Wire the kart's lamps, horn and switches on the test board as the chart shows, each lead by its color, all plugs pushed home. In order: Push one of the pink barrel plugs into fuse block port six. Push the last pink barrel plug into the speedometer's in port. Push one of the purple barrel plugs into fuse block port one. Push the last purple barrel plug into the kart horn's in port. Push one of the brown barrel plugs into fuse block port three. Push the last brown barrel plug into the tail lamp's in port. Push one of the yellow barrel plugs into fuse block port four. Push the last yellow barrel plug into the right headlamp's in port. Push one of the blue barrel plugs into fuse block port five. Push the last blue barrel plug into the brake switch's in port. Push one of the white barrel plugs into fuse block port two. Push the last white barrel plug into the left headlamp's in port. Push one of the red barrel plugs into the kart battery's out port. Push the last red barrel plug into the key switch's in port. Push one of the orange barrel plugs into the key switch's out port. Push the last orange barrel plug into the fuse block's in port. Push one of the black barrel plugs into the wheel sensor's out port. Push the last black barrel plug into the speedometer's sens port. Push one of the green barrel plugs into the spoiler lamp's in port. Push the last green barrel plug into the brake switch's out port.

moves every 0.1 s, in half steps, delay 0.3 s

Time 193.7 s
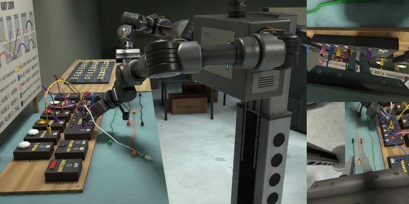C518 R472594633510577437401500484023e498548729 L432623573425562522472500404011e506551504

L500524500
hold
hold
L500512500
L500500500
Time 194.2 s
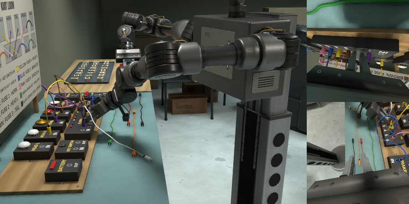C518 R472594633510577437401500484023e498548729 L432623573424562522472500404011e506551504

L500498500
hold
L500498500
hold
hold
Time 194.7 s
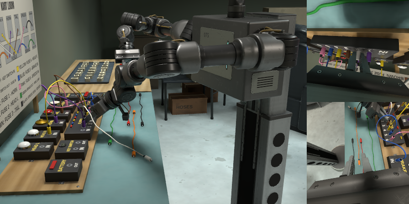C518 R471594633511577437401500484023e498548729 L432623573426564522471500404011e506550504

L500498500500500500510
L500498500500500500507
hold
hold
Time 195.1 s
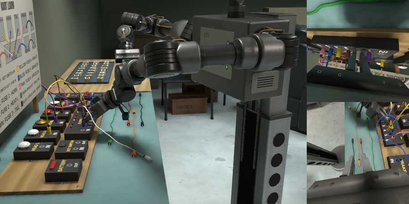C518 R471594633511577437401500484023e498548729 L432623573426564522471500404011e506550504

L504498499
L511492496
L524480492502500500500
L538464488
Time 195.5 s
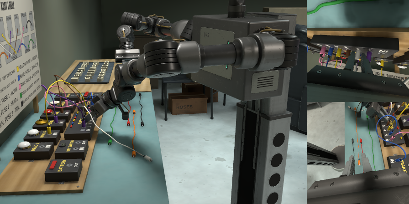C518 R471594633511577437401500484023e498548729 L432622573426564522471500404018e506550504

L556452483509496497504
L569440477515492494500e519456448
R501500492500498500500 L572444470524486488500
R503502480500496500500 L569450461535482484500
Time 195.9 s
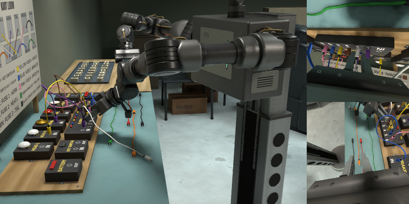C518 R471594633511577437401500484023e498548729 L436619572426564522471500404018e507548501

R505506456500490500500 L563466454544478477500
R506510426498484500500 L556478444549472474500
R509514398498478500500e410444434 L550486442552470470500
R509516384498476500500 L549490439552470468500
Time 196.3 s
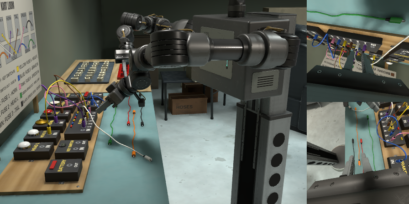C518 R472594631512577437402500482023e495546727 L450608566429565527481520404022e513541485

R510514380498474500500 L549490439550470466500e561510417
R512514378496472499500 L551488440548468466500e564506423
R513516376496472499500 L550486442547468463500e565502430
R512516378496472499500 L550488444545468463500e568500434
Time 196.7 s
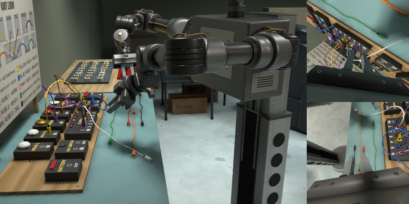C518 R473597612521576439405501468023e476535711 L460605554436568536507552415022e524544468

R511516376498472500500 L550488442543468461500e569502439
R511516376496472499500 L551486440541466460500e570500443
R511516376496474499500 L551486440540466458500e572498447
R512516378496474499500 L551488440538466456500
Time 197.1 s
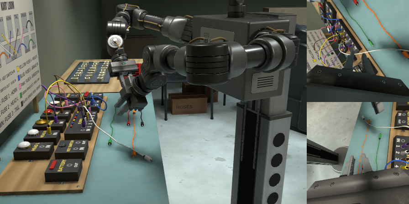C518 R475600589533575443413501451023e459531686 L469602543444570544538569439022e537544455

R510514380498474500500 L550488442536466455500
R510516380498472500500 L550488442532466455500
R510516380498474498500e494510355 L550486442530464454500
R510516380498474498500e504510357 L550488442528464452500
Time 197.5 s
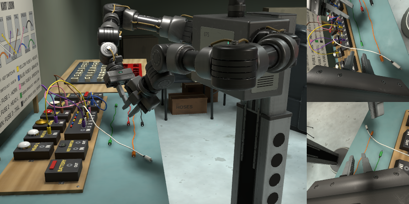C518 R477603565544574449423500436023e451531658 L479600531453572551568566469022e550544445

R509520386498476500500e515512361 L550488442528464452500
R510528392496476499500e522520368 L548488441524464451500
R507540410498482500500 L548486441522464453500
R506550428498488500500 L546486443520464453500
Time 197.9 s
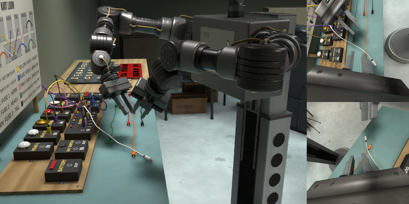C518 R479607542554573457437501423023e451534630 L489597520463574556590544501022e563542439

R503550448498494500500 L540490454515468458500
R502542466498496500500 L530492466512476467500
R499526484 L517494481505486481500
R499512494500500502500 L508498491
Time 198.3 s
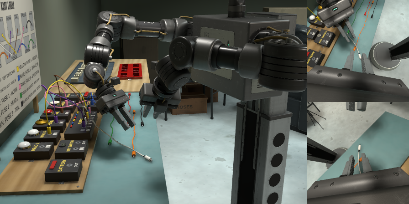C518 R480615525559572463446501416023e455540610 L498595508473576559595512528022e573541436

hold
hold
hold
hold
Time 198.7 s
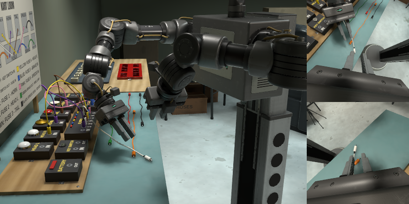C518 R480619522559572463447500415023e456543607 L501594504476577560593500537022e575540436

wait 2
R511504498500506500500
R523512494500514500500
R540526489500524500500
R551534484500532500500
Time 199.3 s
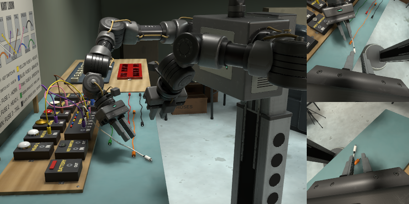C518 R480620521558572463446500416023e456543608 L501594504477577560593500537022e574540436

R555538485500534500500
R549538486498530500500
R532540489498520500500
R518542491500510500500
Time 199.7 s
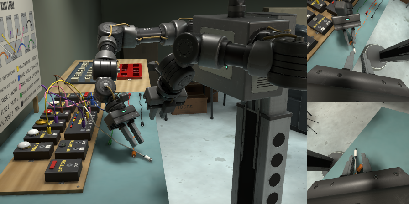C518 R489625519551572453432500427023e455550611 L501594505477577560593500536022e574540436

R507534495500504500500
R505524497
R502512500
hold
